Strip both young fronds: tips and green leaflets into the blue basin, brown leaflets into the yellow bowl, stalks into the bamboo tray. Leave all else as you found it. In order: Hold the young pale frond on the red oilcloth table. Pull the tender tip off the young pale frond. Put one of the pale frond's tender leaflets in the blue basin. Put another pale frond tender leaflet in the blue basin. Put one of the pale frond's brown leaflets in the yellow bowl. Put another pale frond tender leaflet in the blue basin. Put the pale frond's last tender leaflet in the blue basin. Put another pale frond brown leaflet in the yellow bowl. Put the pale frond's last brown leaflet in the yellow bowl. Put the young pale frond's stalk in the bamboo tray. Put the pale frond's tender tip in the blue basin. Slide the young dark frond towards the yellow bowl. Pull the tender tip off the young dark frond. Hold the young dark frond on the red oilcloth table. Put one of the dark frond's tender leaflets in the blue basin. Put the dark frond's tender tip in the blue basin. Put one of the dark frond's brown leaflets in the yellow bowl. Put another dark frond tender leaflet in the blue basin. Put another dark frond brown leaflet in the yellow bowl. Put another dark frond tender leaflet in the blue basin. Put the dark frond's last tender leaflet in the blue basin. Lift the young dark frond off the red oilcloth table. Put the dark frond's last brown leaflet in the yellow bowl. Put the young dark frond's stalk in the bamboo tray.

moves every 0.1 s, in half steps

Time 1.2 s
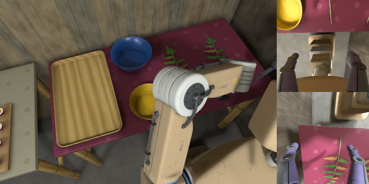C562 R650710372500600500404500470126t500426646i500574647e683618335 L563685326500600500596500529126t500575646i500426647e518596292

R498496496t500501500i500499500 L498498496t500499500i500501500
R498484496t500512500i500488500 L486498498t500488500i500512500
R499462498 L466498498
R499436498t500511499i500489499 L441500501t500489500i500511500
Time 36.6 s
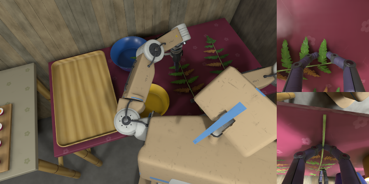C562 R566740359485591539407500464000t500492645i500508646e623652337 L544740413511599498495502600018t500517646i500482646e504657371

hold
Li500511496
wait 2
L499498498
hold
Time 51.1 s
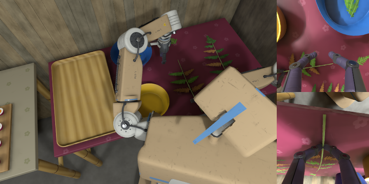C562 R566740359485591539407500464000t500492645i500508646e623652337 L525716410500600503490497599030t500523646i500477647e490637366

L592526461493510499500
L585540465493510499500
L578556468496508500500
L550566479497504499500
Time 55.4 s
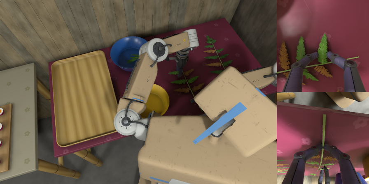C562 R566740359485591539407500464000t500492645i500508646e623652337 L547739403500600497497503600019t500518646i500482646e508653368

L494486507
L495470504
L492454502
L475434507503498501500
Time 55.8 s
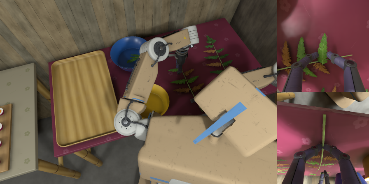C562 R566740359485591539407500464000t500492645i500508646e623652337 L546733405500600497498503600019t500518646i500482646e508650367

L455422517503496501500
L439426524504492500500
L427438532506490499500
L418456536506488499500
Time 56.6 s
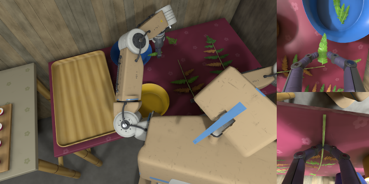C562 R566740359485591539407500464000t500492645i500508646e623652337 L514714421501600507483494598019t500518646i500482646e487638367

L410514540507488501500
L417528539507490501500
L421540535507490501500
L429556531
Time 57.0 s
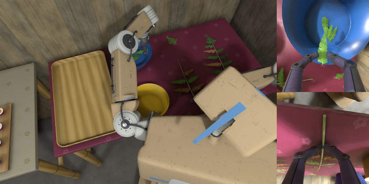C562 R566740359485591539407500464000t500492645i500508646e623652337 L495720430500599511475489596019t500518646i500482646e478643370

L442562527503498501500
L460558519e495556518
L477546508e496550515
L491524500e500530509
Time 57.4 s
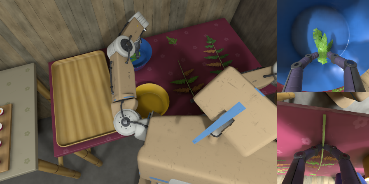C562 R566740359485591539407500464000t500492645i500508646e623652337 L485733435500599512474489596019t500518646i500482646e475654373

hold
L502498495
hold
hold
hold
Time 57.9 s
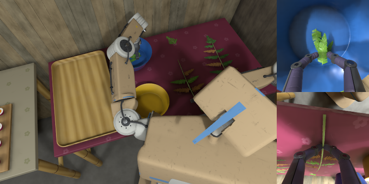C562 R566740359485591539407500464000t500492645i500508646e623652337 L485735435499599512474488596019t500518646i500482646e475655373

L502496495
L504496494
hold
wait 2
Lt500497499i500506499
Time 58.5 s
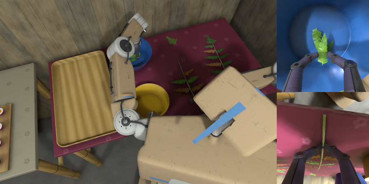C562 R566740359485591539407500464000t500492645i500508646e623652337 L485734435499599512474488596019t500518646i500482646e475655373

L502498495t500499500i500501500
L502500495t500502500i500498500
L502496495t500504500i500496500
L506474493
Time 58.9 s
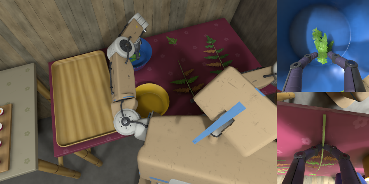C562 R566740359485591539407500464000t500492645i500508646e623652337 L485734435499599512474488596025t500521646i500479647e475655373

L513448490
L533428480t500501500
L553418471499498498500t500501500
L571428462496496497500
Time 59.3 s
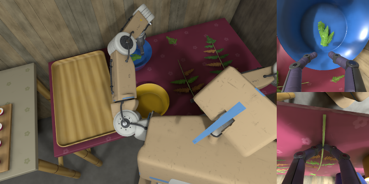C562 R566740359485591539407500464000t500492645i500508646e623652337 L494719431500599513473488596029t500523646i500477647e477646371

L585446456496494497500t500501500e541464488
L594466451496490495500e541468488
L598480450496490495500e541478489
L599494452495490494500e546490494
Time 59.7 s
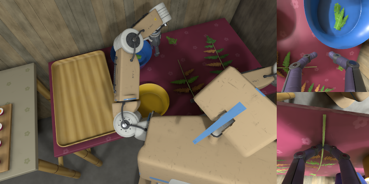C562 R566740359485591539407500464000t500492645i500508646e623652337 L515713422502599510466491594029t500523646i500477647e484639368

L599502452495490494500e547496496
L599512452495490494500e548508499
L597520452495490494500e549518501
L595526453494488492500
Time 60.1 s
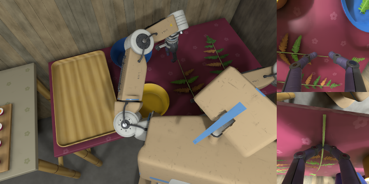C562 R566740359485591539407500464000t500492645i500508646e623652337 L536716412506600506458497591029t500523646i500477647e494639367

L593532454494488492500
L592540455495490494500
L581548460496492495500
L563560468498494496500
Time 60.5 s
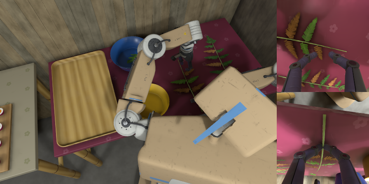C562 R566740359485591539407500464000t500492645i500508646e623652337 L555727403509600503451502587029t500523646i500477647e505646367

L541568479
L519558489
L505542496
L499522498
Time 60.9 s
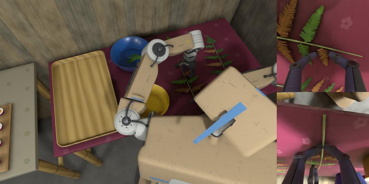C562 R566740359485591539407500464000t500492645i500508646e623652337 L559739401510599503451502587029t500523646i500477647e509655368

L498506496499500498500
hold
hold
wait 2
L497496499
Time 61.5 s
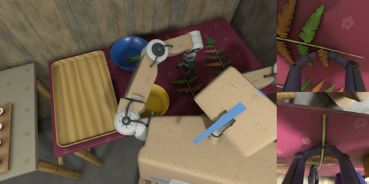C562 R566740359485591539407500464000t500492645i500508646e623652337 L559739401510599503451503587029t500523646i500477647e508655369

L496496500
hold
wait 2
Lt500495500i500506500
hold
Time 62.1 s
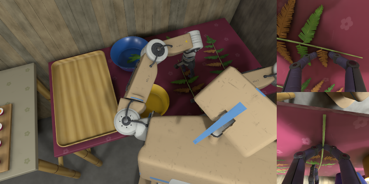C562 R566740359485591539407500464000t500492645i500508646e623652337 L559739401510599503451503587028t500523646i500478647e508655369

hold
Lt500499500i500502499
Lt500497499i500506498
hold
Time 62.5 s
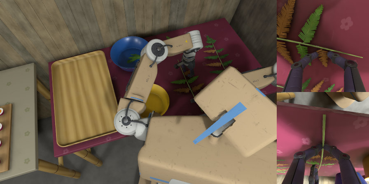C562 R566740359485591539407500464000t500492645i500508646e623652337 L559739401510599503451503587022t500520646i500481647e508655369

Lt500496499i500506498
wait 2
Lt500494498i500510497
Lt500493497i500511496
Li500512496
hold
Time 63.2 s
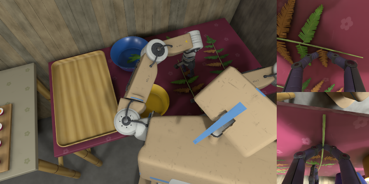C562 R566740359485591539407500464000t500492645i500508646e623652337 L559739401510599503451503587020t500519646i500482647e508655369

Lt500493498
hold
hold
L499498498
hold
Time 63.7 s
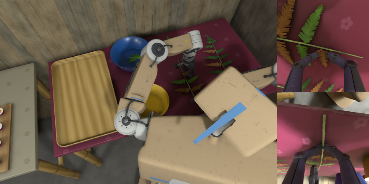C562 R566740359485591539407500464000t500492645i500508646e623652337 L559739401510599503451503587020t500519646i500482647e508655369

L498498501
L497496504
L496494506
L496492506
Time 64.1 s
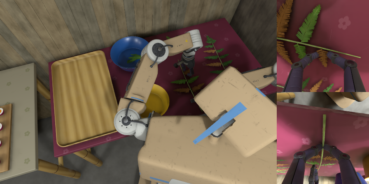C562 R566740359485591539407500464000t500492645i500508646e623652337 L559738403510599503451503587020t500519646i500482647e509655369

L497492508
L497486508
L494470501
L489450492
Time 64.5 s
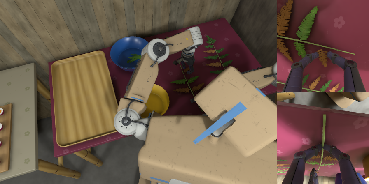C562 R566740359485591539407500464000t500492645i500508646e623652337 L558734404510599503451503587020t500519646i500482647e509654368

L476432476498502501500
L458420462497504504500e458434491
L444426451494506505500e449430486
L435438442490508507500e446438483
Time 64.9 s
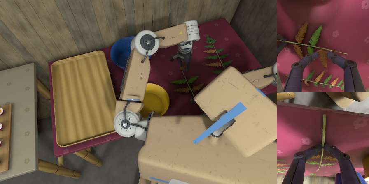C562 R566740359485591539407500464000t500492645i500508646e623652337 L548718396508600500454503589020t500519646i500482647e499640366

L428450436486510509500e441448483
L424460432486510509500e441452479
L423472430486510509500e441464481
L420480429485510509500e439478487
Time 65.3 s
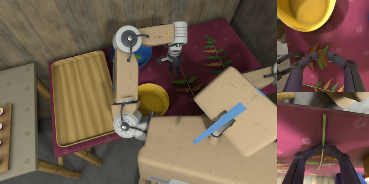C562 R566740359485591539407500464000t500492645i500508646e623652337 L532711382502600492461508592020t500519646i500482647e484630362

L420490429485510509500e439488489
L420500427486512509500e441484481
L420512429486512509500e441492483
L424524432486508509500e446506492
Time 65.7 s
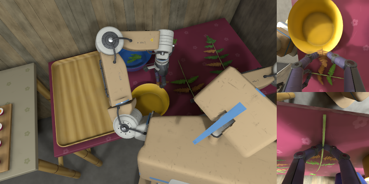C562 R566740359485591539407500464000t500492645i500508646e623652338 L514712367496598483467515593020t500519646i500482647e469627358

L427540435488508508500e446520499
L434552438490508507500e451532508
L444570447e458550520
L456578459e469554523
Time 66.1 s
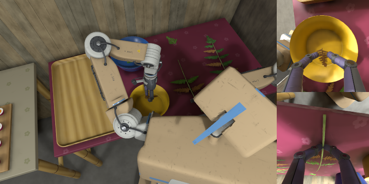C562 R566740359485591539407500464000t500492645i500508646e623652337 L500726355492597478471519594020t500519646i500482647e458634360

L471568472498500501500e485546520
L485552483
L496528491
hold
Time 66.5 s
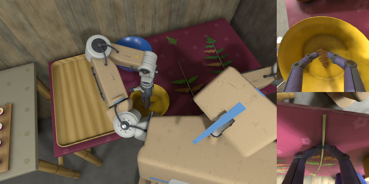C562 R566740359485591539407500464000t500492645i500508646e623652338 L497736352492597477471519594020t500519646i500482647e456641363

hold
hold
hold
hold
L504496500
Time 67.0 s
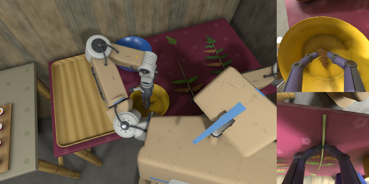C562 R566740359485591539407500464000t500492645i500508646e623652337 L497736352492597477471519594020t500519646i500482647e455641363

hold
hold
hold
L501500497t500497499i500506498
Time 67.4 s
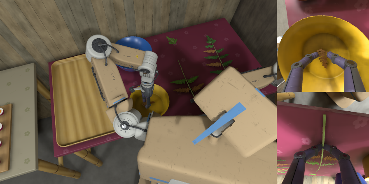C562 R566740359485591539407500464000t500492645i500508646e623652337 L498736353492597477471519594020t500519646i500482647e456641363

Lt500499500i500501500
L501500497t500502500i500498500
L501496497t500504500i500496500
L504478500t500504500i500496500
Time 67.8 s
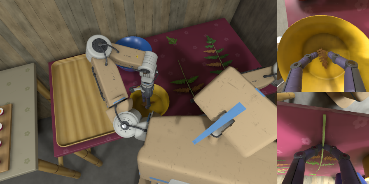C562 R566740359485591539407500464000t500492645i500508646e623652337 L498735353492597477471519594026t500522646i500479647e456641363

L514458507i500496500
L534444520502502499500
L556438534504504498500
L570448540505508497500
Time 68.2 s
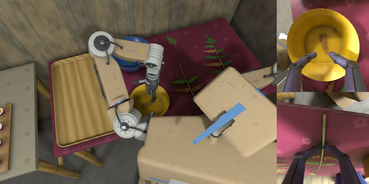C562 R566740359485591539407500464000t500492645i500508646e623652337 L506724358492598480473518595031t500524646i500476647e460635362

L577460546509510496500e570472503
L581472550510510493500e574478503
L584480551510512493500
L582490552511512495500
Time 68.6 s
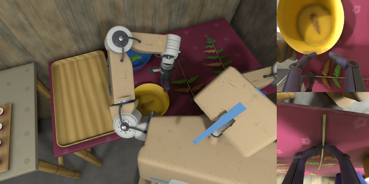C562 R566740359485591539407500464000t500492645i500508646e623652338 L524719370494599486482512598031t500524646i500476647e476630362

L583498550513512494500
L583506550512512492500
L581516550512512492500
L576534548512510492500
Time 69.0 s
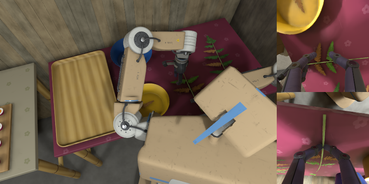C562 R566740359485591539407500464000t500492645i500508646e623652338 L542721382498600494491506599031t500524646i500476647e494632363

L566548542510508493500
L541560527
L519568513
L507560506
